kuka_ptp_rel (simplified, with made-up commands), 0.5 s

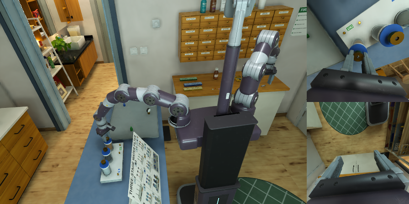R joints 48 6 22 101 1 52 -49, 299 -419 427, 0 0 -100, 0 100 0, 94. L joints 72 68 7 63 0 40 -24, 217 708 147, 0 0 -100, -75 66 0, 27. Torso joints 936. Base. Camera -720 403 1111, 81 -4 -59, -10 -99 -6

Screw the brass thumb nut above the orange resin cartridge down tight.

R: PTP_REL {A1 -0.03, A2 -0.17, A3 0.01, A4 0.15, A5 -0.01, A6 -0.03, A7 0.03}
L: PTP_REL {A1 -0.18, A2 -0.37, A3 0.87, A4 -0.36, A5 -0.58, A6 -0.30, A7 -55.60}
L: GRIP(22.4)
